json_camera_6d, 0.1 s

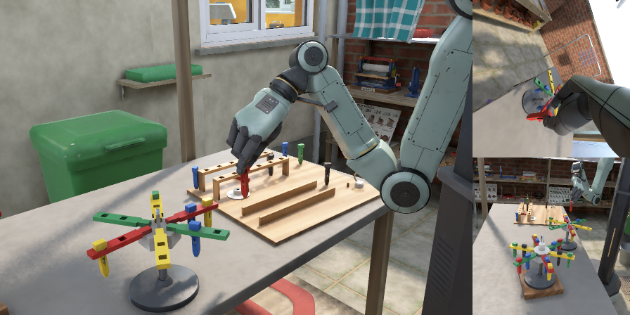R 18 15 926, -35 78 52, -56 27 -79, 0, tips 20 42 148, 23 70 150, 8 54 76, -14 52 67. Base. Camera 582, -2 -94 -34
{"arm": {"position": [0.018, 0.015, 0.926], "rotation": [0.750, 0.565, -0.344, -0.559, 0.265, -0.785], "gripper": 0.000, "thumb": [0.020, 0.042, 0.148], "index": [0.023, 0.070, 0.150], "middle": [0.008, 0.054, 0.076], "ring": [-0.014, 0.052, 0.067]}, "base": [0.000, 0.000, 0.000]}

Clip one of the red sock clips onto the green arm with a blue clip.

{"arm": {"position": [-0.002, 0.023, 0.877], "rotation": [0.795, 0.536, -0.284, -0.478, 0.263, -0.838], "gripper": 0.000, "thumb": [0.024, 0.063, 0.141], "index": [0.025, 0.049, 0.142], "middle": [0.008, 0.054, 0.076], "ring": [-0.013, 0.052, 0.067]}, "base": [0.000, 0.000, 0.000]}
